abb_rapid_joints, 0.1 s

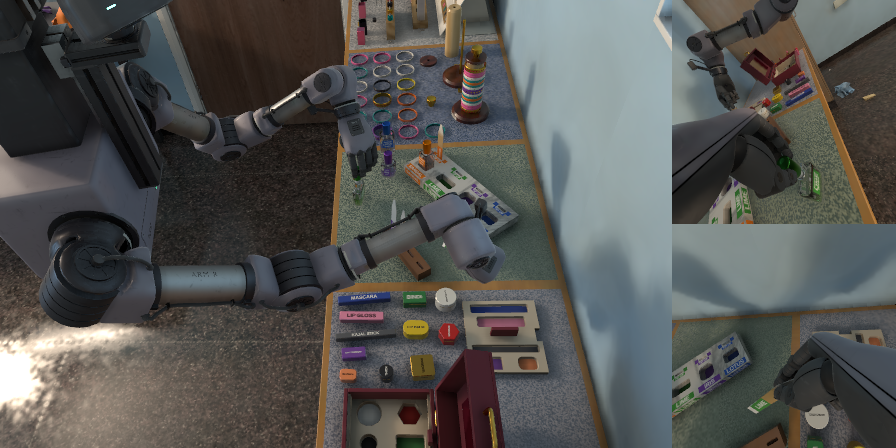R joints 49 -14 57 12 -84 51, 675 -31 140, -22 72 -66, 78 -28 -56, 0, tips 15 42 124, 21 53 125, 5 53 125, -12 42 56, -28 39 52. L joints 18 27 106 71 -102 -57, 474 282 120, 2 -7 -100, -17 98 -8, 13, tips 15 -32 124, 22 -60 125, 5 -60 125, -11 -55 122, -30 -56 110. Torso joints 461. Base. Camera 409 -695 1083, 0 64 -77, 99 -12 -11
T_ROB_R: MoveAbsJ [48.7,-13.8,56.6,11.7,-84.3,51.3], vmax, fine, tool0;
T_ROB_R: g_MoveTo 0.0;
T_ROB_R: Set_thumb [14.9,42.1,124.2];
T_ROB_R: Set_index [20.9,52.9,125.3];
T_ROB_R: Set_middle [5.0,53.5,124.9];
T_ROB_R: Set_ring [-11.7,42.0,56.3];
T_ROB_R: Set_little [-27.5,39.3,51.5];
T_ROB_L: MoveAbsJ [17.8,27.4,105.5,70.8,-102.0,-56.7], vmax, fine, tool0;
T_ROB_L: g_MoveTo 13.4;
T_ROB_L: Set_thumb [15.0,-31.8,124.4];
T_ROB_L: Set_index [21.6,-60.1,125.2];
T_ROB_L: Set_middle [5.0,-60.4,125.1];
T_ROB_L: Set_ring [-11.4,-54.8,121.9];
T_ROB_L: Set_little [-30.0,-56.2,109.8];
Set_torso [461.3];
Set_base [0.0,0.0,0.0];

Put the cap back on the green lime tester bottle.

T_ROB_R: g_MoveTo 0.2;
T_ROB_R: Set_thumb [16.9,55.9,118.8];
T_ROB_R: Set_index [19.9,44.3,121.8];
T_ROB_R: Set_middle [5.0,47.9,122.6];
T_ROB_R: Set_ring [-11.5,41.3,56.8];
T_ROB_R: Set_little [-27.3,39.3,51.4];
T_ROB_L: MoveAbsJ [17.0,26.6,104.1,69.5,-101.2,-58.7], vmax, fine, tool0;
T_ROB_L: g_MoveTo 0.0;
T_ROB_L: Set_thumb [18.0,-48.8,119.4];
T_ROB_L: Set_index [20.6,-50.1,122.2];
T_ROB_L: Set_middle [5.0,-51.4,122.1];
T_ROB_L: Set_ring [-11.9,-55.2,121.7];
T_ROB_L: Set_little [-30.2,-56.1,109.8];
Set_base [-0.2,0.0,0.0];
